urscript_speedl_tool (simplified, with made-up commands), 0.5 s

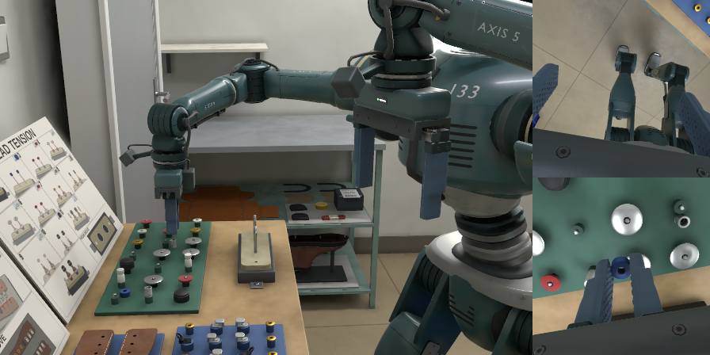R -186 432 1086, -1 100 -1, -3 1 100, 17. L 145 218 646, 0 100 0, -44 0 90, 110. Base. Camera 518, 0 30 96, 100 1 0

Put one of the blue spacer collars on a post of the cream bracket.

right: speedl(in_tool([-0.259, -0.036, -0.051, 0.00, 0.00, 0.00]), a=5)
right: rq_move(229)
left: speedl(in_tool([0.000, 0.000, 0.000, 0.00, 0.00, 0.00]), a=5)
left: rq_move(0)
set_base([0.000, 0.000, 0.000])
